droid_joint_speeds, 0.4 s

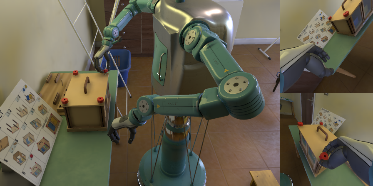R joints 50 79 -75 122 73 -26 27, 373 -237 936, -15 38 -91, 93 38 1, 23, tips 15 28 124, 24 67 125, 7 66 125. L joints 32 90 -60 132 43 -34 38, 351 320 934, 0 1 -100, -91 42 1, 34, tips 15 -22 124, 24 -71 125, 6 -71 126. Torso joints 369. Base. Camera 420 961 1597, -17 -80 -57, -98 21 -1

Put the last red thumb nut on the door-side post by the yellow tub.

[0.10, -0.09, -0.08, 0.36, -1.26, -0.55, 0.92, 0.91, 0.000, 0.000, 0.000, 0.000, 0.000, 0.000, 0.000, 0.000, 0.000, 0.00, 0.00, 0.00, 0.00, 0.00, 0.00, 0.00, 0.65, 0.000, 0.000, 0.000, 0.000, 0.000, 0.000, 0.000, 0.000, 0.000, 0.000, 0.000, 0.000, 0.000]
